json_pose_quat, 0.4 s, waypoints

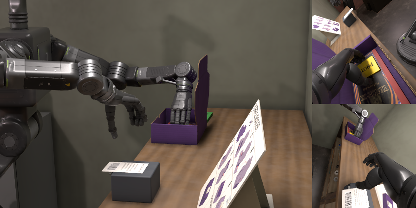R 383 -359 1017, 13 17 -98, 60 77 21, 70, tips 15 5 124, 21 89 125, 4 89 125, -12 90 122, -28 92 108. L 546 81 888, 0 0 -100, 22 97 0, 71, tips 15 -3 125, 21 -89 126, 4 -89 126, -12 -90 122, -27 -89 109. Base. Camera 498 -1721 1398, -2 97 -22, 100 1 -2
{"right": {"position": [0.383, -0.359, 1.017], "rotation": [0.033, 0.323, 0.941, 0.100], "gripper": 0.070, "thumb": [0.015, 0.005, 0.124], "index": [0.021, 0.089, 0.125], "middle": [0.004, 0.089, 0.125], "ring": [-0.012, 0.090, 0.122], "little": [-0.028, 0.092, 0.108]}, "left": {"position": [0.546, 0.081, 0.888], "rotation": [0.001, -0.112, -0.994, 0.000], "gripper": 0.071, "thumb": [0.015, -0.003, 0.125], "index": [0.021, -0.089, 0.126], "middle": [0.004, -0.089, 0.126], "ring": [-0.012, -0.090, 0.122], "little": [-0.027, -0.089, 0.109]}, "base": [0.000, 0.000, 0.000]}

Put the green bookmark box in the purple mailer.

{"right": {"thumb": [0.015, 0.004, 0.124], "middle": [0.004, 0.088, 0.125]}, "left": {"position": [0.546, 0.081, 0.979], "index": [0.021, -0.090, 0.126], "middle": [0.004, -0.090, 0.126], "little": [-0.027, -0.090, 0.109]}}
